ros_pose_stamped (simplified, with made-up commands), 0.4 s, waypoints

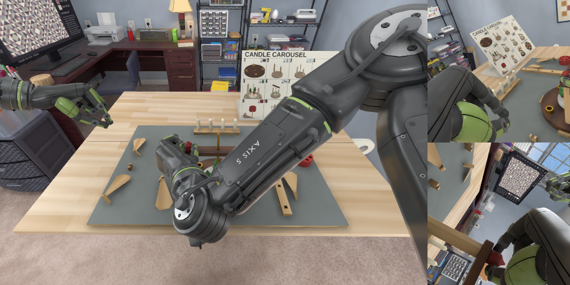R 438 67 187, 93 -27 -24, 27 96 -4, 6, tips 15 33 124, 16 63 125, 6 45 63, -10 43 56, -22 42 51. L 474 267 238, -2 -56 -83, -71 59 -38, 0, tips 15 -40 123, 18 -51 126, 7 -44 68, -10 -41 60, -22 -40 55. Base. Head 0 42. Camera 106 3 500, 74 0 -67, 0 -100 0
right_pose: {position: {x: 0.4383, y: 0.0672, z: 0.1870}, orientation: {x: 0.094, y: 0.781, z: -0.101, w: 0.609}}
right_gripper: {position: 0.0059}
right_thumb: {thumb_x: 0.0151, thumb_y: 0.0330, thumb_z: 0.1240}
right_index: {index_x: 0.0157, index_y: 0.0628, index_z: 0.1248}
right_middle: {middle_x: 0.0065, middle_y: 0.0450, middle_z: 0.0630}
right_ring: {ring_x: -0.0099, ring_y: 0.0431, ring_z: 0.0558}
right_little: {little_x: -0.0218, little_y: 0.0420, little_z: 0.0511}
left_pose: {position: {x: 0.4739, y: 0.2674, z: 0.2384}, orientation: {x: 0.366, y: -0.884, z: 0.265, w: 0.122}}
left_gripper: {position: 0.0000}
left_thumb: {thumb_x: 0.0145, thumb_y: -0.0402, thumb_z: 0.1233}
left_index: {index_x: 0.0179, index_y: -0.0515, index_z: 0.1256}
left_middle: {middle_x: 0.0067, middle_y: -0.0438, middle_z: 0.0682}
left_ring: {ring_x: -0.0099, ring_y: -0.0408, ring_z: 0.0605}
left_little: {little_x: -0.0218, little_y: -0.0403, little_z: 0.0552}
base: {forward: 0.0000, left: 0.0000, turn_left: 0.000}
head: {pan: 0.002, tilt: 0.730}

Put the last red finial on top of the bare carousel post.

right_pose: {position: {x: 0.4372, y: 0.0674, z: 0.1859}, orientation: {x: 0.094, y: 0.781, z: -0.101, w: 0.609}}
right_gripper: {position: 0.0000}
right_thumb: {thumb_x: 0.0171, thumb_y: 0.0439, thumb_z: 0.1203}
right_index: {index_x: 0.0171, index_y: 0.0526, index_z: 0.1217}
right_middle: {middle_x: 0.0064, middle_y: 0.0450, middle_z: 0.0630}
right_ring: {ring_x: -0.0100, ring_y: 0.0434, ring_z: 0.0555}
right_little: {little_x: -0.0215, little_y: 0.0421, little_z: 0.0513}
left_pose: {position: {x: 0.4739, y: 0.2673, z: 0.2384}, orientation: {x: 0.366, y: -0.884, z: 0.265, w: 0.122}}
left_thumb: {thumb_x: 0.0149, thumb_y: -0.0433, thumb_z: 0.1220}
left_index: {index_x: 0.0184, index_y: -0.0486, index_z: 0.1247}
left_middle: {middle_x: 0.0067, middle_y: -0.0438, middle_z: 0.0688}
left_ring: {ring_x: -0.0100, ring_y: -0.0409, ring_z: 0.0611}
left_little: {little_x: -0.0215, little_y: -0.0403, little_z: 0.0552}
base: {forward: -0.0001, left: 0.0002, turn_left: 0.000}
